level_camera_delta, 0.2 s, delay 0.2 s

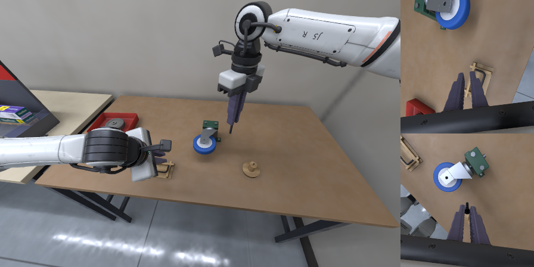R 111 302 357, 1 100 -1, 79 0 62, 12. L -138 416 279, 10 86 50, 29 45 -85, 14. Base. Head 0 46. Camera 520, 0 72 69, 100 0 0

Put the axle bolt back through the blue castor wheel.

R416512502501486500495 L449527485503534523500 B500500500 E500500
